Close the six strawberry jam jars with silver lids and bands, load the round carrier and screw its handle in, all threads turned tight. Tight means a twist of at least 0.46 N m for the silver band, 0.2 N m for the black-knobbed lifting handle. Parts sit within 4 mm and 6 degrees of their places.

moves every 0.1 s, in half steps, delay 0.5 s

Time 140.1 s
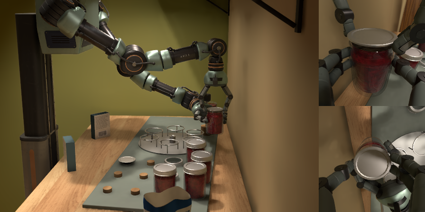C513 R553595650501600498400501510060t500461646i512538647m488538646e474546642 L553607650533513407406500466061t500539645i512461646m488460646e464564724

R457500439501520498500i500504500
R441518418503522500500
R431534409502522501500
R429542407500520503500
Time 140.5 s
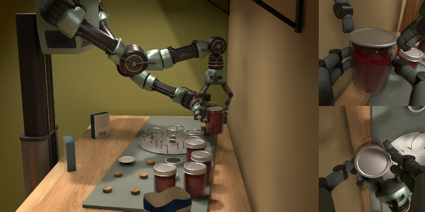C513 R553592649501600498401501513068t500457646i512542647m488542646e473547642 L553607650533512407406500466061t500539645i512461646m488460646e464564724

R428548409502520501500
R428550415500518500500
R429552417499516502500
R430556419499516502500
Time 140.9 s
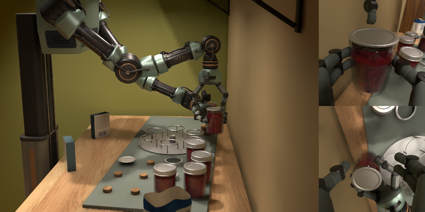C513 R543593635501600500404501528077t500453646i512547647m488546646e464559634 L553607650533512407406500466061t500539645i512461646m488460646e464564724

R431560417500516500500
R434558420500514500500
R437560422500512500500
R447558433500512500500
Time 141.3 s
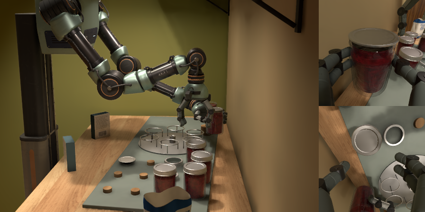C513 R528604616501600500409501542077t500453646i512547647m488546646e450570620 L553607650533513407406500466061t500539645i512461646m488460646e464564724

R462552452500512500500
R473548467500510500500
R486534483500508500500
R492520493
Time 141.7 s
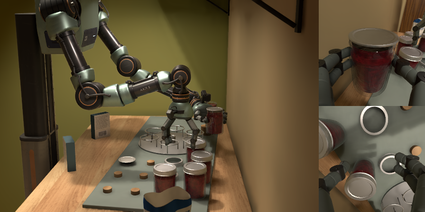C513 R514618597500600500415500552077t500453646i512547647m488546646e433574603 L553607650533513407406500466061t500539645i512461646m488460646e464564724

R497510500
hold
hold
R497496503
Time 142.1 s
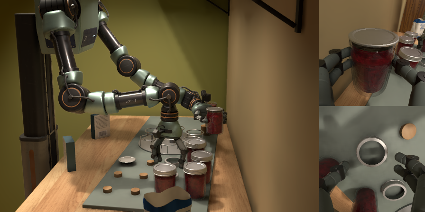C513 R506629587500600500419500559077t500452646i512547647m488546646e427574597 L553607649533513407406500466061t500539645i512461646m488460646e464564724

hold
R499502504
R500510506
R500516506
